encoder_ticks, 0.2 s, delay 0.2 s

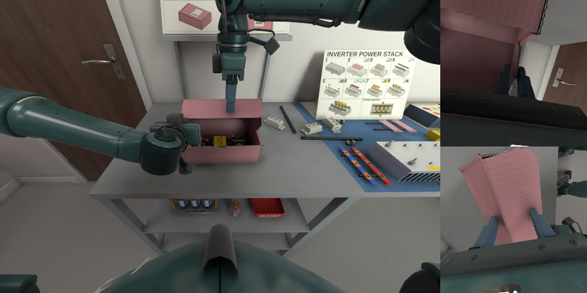R joints 124 9 -110 68 -53 91 -37, 498 -27 1002, -1 1 -100, -100 0 1, 59. L joints 106 34 -111 134 -158 92 109, 492 107 937, 95 3 -31, -3 100 0, 14. Torso joints 248. Base. Head 0 42. Camera 112 0 1183, 74 0 -67, 0 -100 0
3461,2154,798,2825,1445,3085,1629,59,3259,2437,787,3567,251,3095,3287,14,248,0,0,2048,2047,2526

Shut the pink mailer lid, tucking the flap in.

3460,2154,795,2827,1441,3081,1631,59,3277,2440,851,3604,386,3123,3267,18,248,0,0,2048,2048,2526
